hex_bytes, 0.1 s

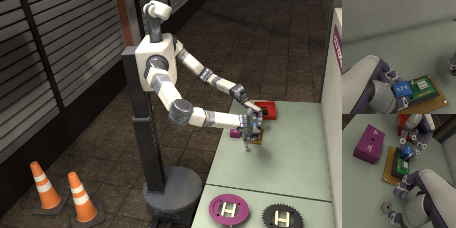R 287 1049 1356, -1 100 0, 56 0 83, 32, tips 15 23 124, 24 70 125, 6 71 125, -10 40 66, -21 39 59. L 355 1037 1507, -10 86 -51, -95 7 32, 14, tips 15 -26 124, 16 -66 125, 6 -45 63, -10 -43 56, -22 -42 51. Base. Camera 1101, -6 51 85, 99 13 0

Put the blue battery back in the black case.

800800800800800800A938008008008008008008008008008008008008008008007F17F78067BC8467D0FFA800800800800800800800800800800800800800800800800800800
